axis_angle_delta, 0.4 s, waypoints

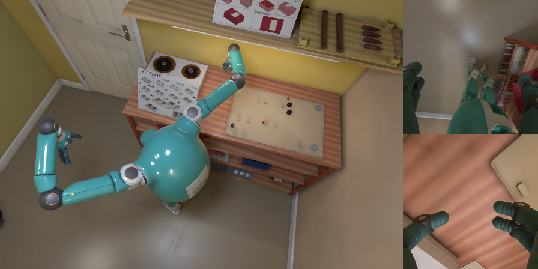R 133 -776 997, -1 0 -100, -97 22 1, 56, tips 0 -37 135, 12 36 136, -12 36 136. L 360 320 1193, 0 0 -100, 47 -88 0, 126, tips 0 75 145, 12 -74 147, -12 -74 147. Base. Camera -430 305 2313, 27 -38 -89, -77 -63 3

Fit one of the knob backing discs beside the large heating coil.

right position: -7.2 -3.4 -2.7; rotation: -0.12 0.14 0.98 2.2; gripper: 5.6; thumb: 0.0 0.0 -0.1; index: 0.0 0.0 0.0; middle: 0.0 0.0 0.0
left position: 0.0 0.0 -0.1; rotation: -0.06 -0.29 -0.96 0.6
base: 0.0 0.0 0.0
